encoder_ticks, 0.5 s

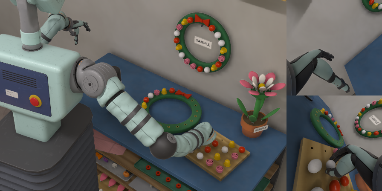R joints -13 56 -1 80 110 -38 -57, 343 -528 727, 14 -4 -99, 90 41 11, 24, tips 13 18 105, 21 54 106, 6 54 106. L joints 36 17 -12 107 41 -97 47, 570 146 971, 25 -5 -97, -95 16 -26, 81, tips 13 10 103, 18 -89 104, 3 -90 105. Torso joints 272. Base. Camera -930 -814 2021, 72 31 -63, 39 -92 0
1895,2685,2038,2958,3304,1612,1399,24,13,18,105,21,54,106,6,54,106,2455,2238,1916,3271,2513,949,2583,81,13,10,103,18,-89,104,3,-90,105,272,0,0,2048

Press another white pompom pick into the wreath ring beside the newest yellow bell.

1884,2748,2052,3023,3329,1569,1442,3,15,37,100,19,44,103,5,47,103,2456,2239,1916,3269,2513,949,2583,81,13,10,103,18,-89,104,3,-90,105,272,0,0,2048
